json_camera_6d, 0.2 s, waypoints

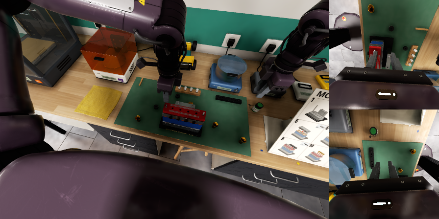R 373 -71 523, 0 51 86, -12 85 -51, 24. L 13 -58 524, 1 51 86, 25 -83 50, 38. Base. Camera 1359, 0 -51 -86
{"right": {"position": [0.373, -0.071, 0.523], "rotation": [0.993, 0.102, -0.064, -0.120, 0.853, -0.509], "gripper": 0.024}, "left": {"position": [0.013, -0.058, 0.524], "rotation": [-0.969, -0.208, 0.132, 0.246, -0.832, 0.497], "gripper": 0.038}, "base": [0.000, 0.000, 0.000]}

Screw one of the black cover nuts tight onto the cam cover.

{"right": {"position": [0.373, -0.071, 0.523], "rotation": [0.993, 0.101, -0.065, -0.120, 0.853, -0.508], "gripper": 0.024}, "left": {"position": [-0.026, -0.077, 0.547], "rotation": [-0.970, -0.209, 0.128, 0.245, -0.833, 0.496], "gripper": 0.038}, "base": [0.000, 0.000, 0.000]}
